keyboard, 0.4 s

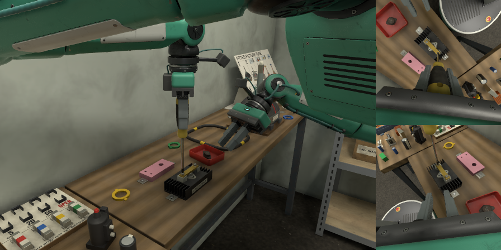R 105 311 677, -65 64 -41, -53 1 85, 24. L -12 222 612, -1 100 -1, 0 -1 -100, 31. Camera 414, 0 35 94, 100 0 0

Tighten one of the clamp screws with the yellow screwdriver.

L> a1 s1 k1 e46 x31
